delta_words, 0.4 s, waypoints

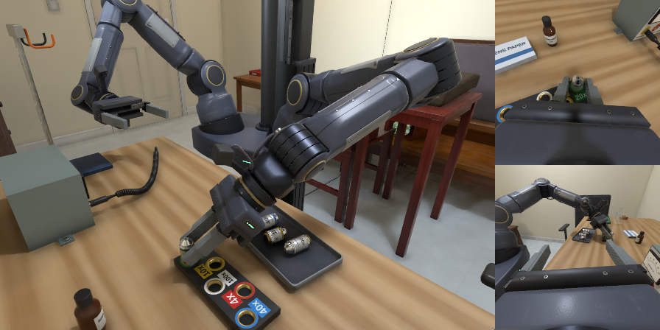R -246 220 695, 83 7 -56, -55 -7 -83, 110. L -94 330 373, -75 63 -20, -26 0 96, 32. Camera 370, -1 45 89, 100 1 0

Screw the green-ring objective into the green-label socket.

R tipaway 0 L left 2 down 2 near 1 tipaway 7 tipright 25
